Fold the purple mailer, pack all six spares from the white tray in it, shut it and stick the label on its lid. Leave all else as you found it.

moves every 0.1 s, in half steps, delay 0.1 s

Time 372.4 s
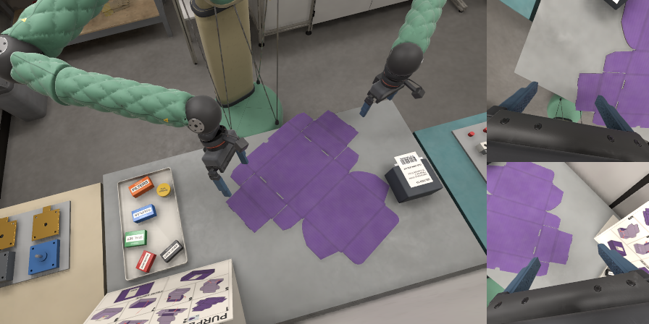C565 R482682317525590464460476411110e348621380 L600710390500600500415500447110e653651506

R493522538535536510500
R493518538532532512500
R495510534527530513500
R496508532525526513500
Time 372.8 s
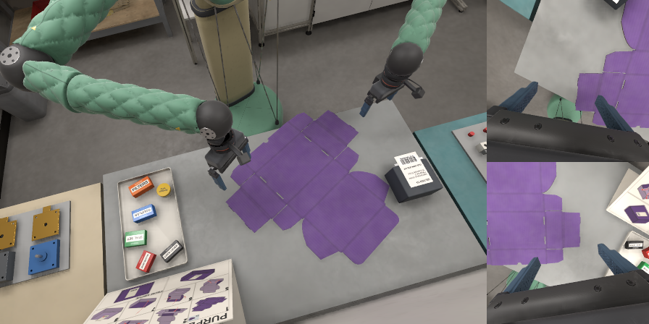C565 R481687324512598483440493420110e354624377 L600710390500600500415500447110e653651506

R498504528520520511500
R498502525518516508500e528522486
R497500521514514507500
R497500518511510506500
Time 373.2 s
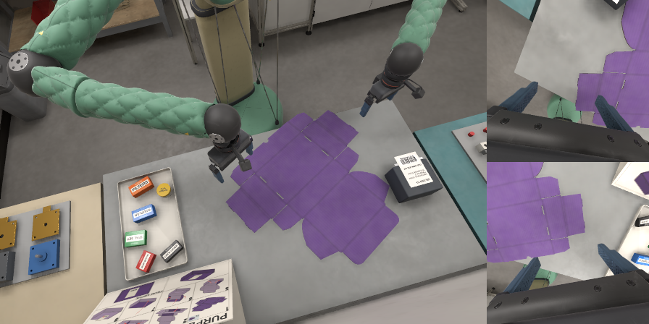C565 R480688329503600496429499430110e359627374 L600710390500600500415500447110e653651506

R501498513507506505500
R499496508503504503500
R501496504
hold
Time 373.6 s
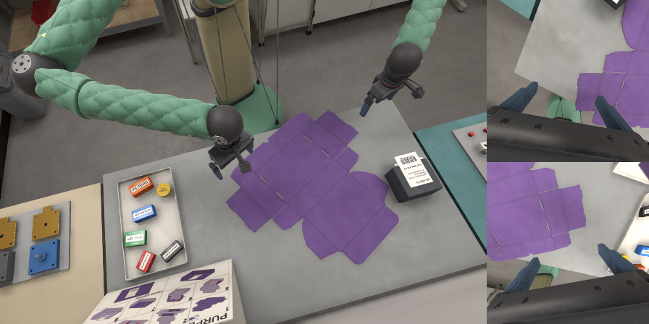C565 R480689331500600500426500433110e360628373 L600710390500600500415500447110e653651506

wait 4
R500494506
hold
hold
hold
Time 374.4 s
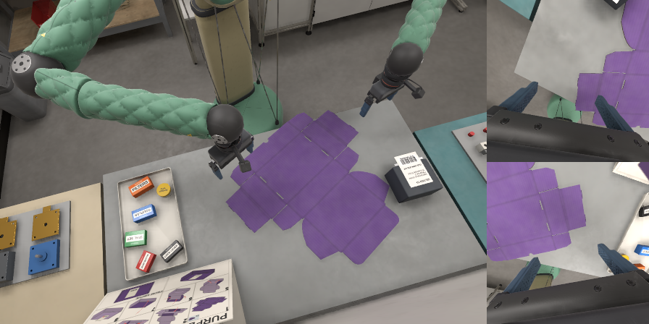C565 R480689331500600500426500433110e360628374 L600710390500600500415500447110e653651506

hold
L496498501500498503500
L487498501498496507500
L477500498498494510500e492508488
L469500498496490514500e492508488
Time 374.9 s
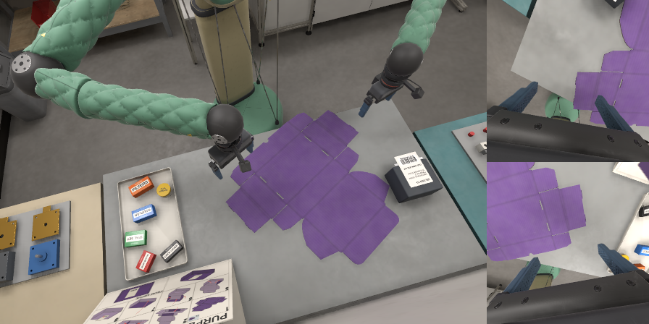C565 R480689331500600500426500433110e360628374 L599710390497600500416497445110e653652506

L458500494494486518500e491508487
L448498492496484522500e491510487
L440496492497480527500e490512485
L428492491498476534500e488518486
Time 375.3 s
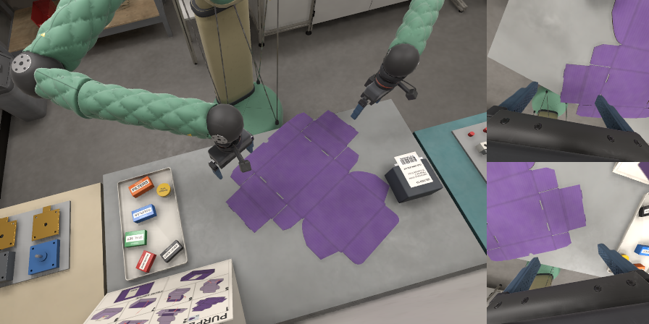C565 R480689331500600500426500433110e360628374 L589710388484599496423485437110e652652505

L421488489499472538500e488518489
L417482487501470541500e487520488
L412474484502466546500e485522489
R501496504 L408466482506462550500e485524489
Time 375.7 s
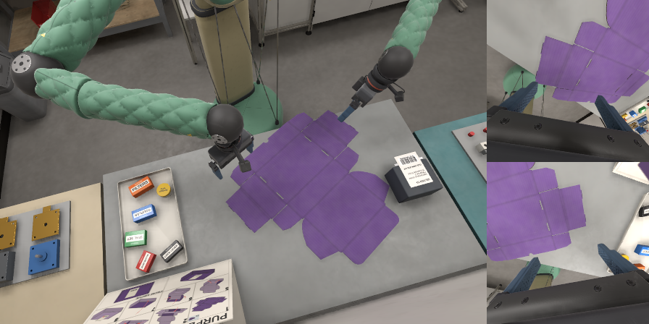C565 R480689331500600500426500433110e360628374 L573708385459591491445467423110e651655504

L405458479510458555500e485524489
L407450478514456559500e484526490
L410438475520452565500e481528490
L420430472527452567500e481528490
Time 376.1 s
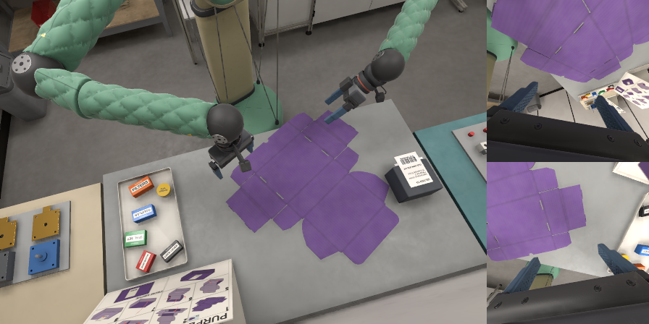C565 R480688331500600500426500433110e360628373 L553699380431570481486461409110e649659504

L426422466533450572500e480532489
L435416461539448575500e478534490
L450416458544448578500e478536493
L465416454551450583500e477536491
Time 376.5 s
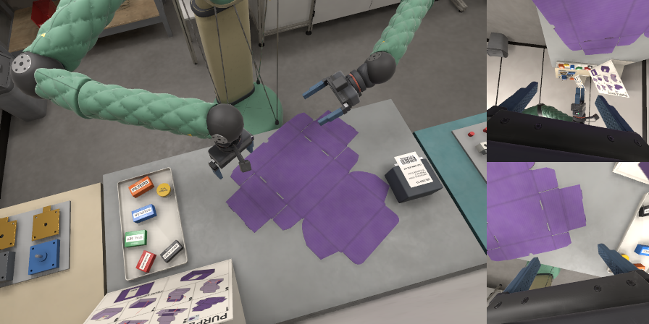C565 R480688331500600500426500433110e360628373 L538683373414537466533491406110e646664503

L481420450555452587500e475538493
L497428447558454588500e473540494
L512440444565454590500e472542495
L525452444567456593500e471544494
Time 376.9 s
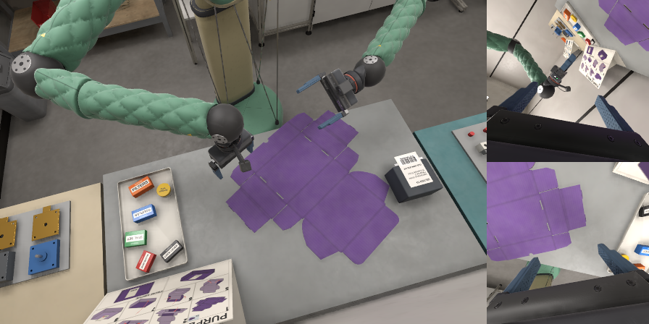C565 R480688331500600500426500433110e360628373 L535668361417503444548554431110e643669503

L535472446570460596500e469544495
L543494446572460599500
L549514452574460597500
L548538461575462599500
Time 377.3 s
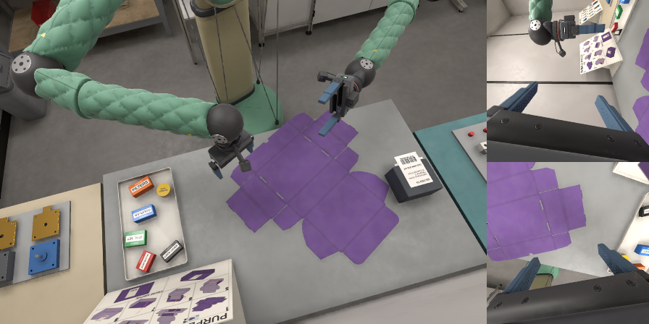C565 R480688331500600500426500433110e360628373 L542665349441490420506598483110e639676503

L546556471577462598500
L540572481577462595500e472532492
L532580494577460592500e477524491
L522582507573460587500e480518489
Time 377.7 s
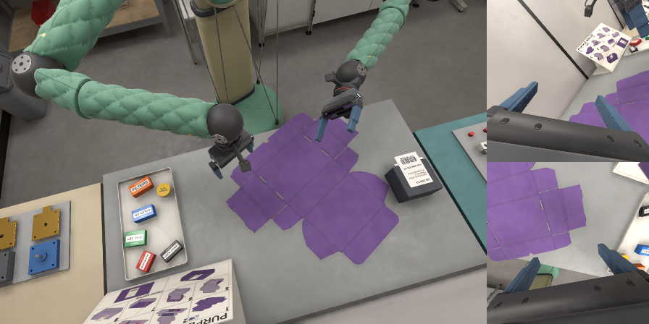C565 R480688331500600500426500433110e360628373 L551678343467508406440575528110e634683503

L514572519571460579500e486508483
L506564529568462569500e492498478
L502548536563464557500e498488473
L500536543559464549500e501480470
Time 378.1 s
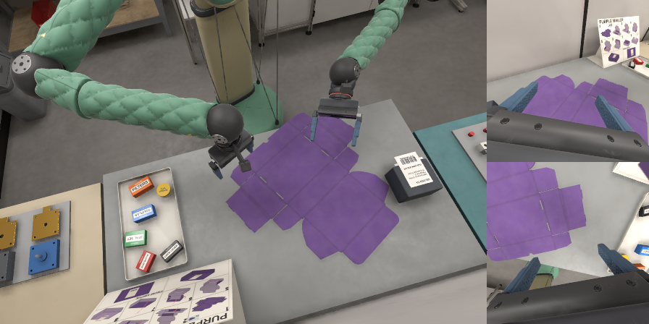C565 R480688331500600500426500433110e360628373 L553693347480541411405516529110e631686503

L498524549558464542500e502476469
L496514554554464535500e504472468
L497506558552466529500e505472466
L496502562549468523500e506472468
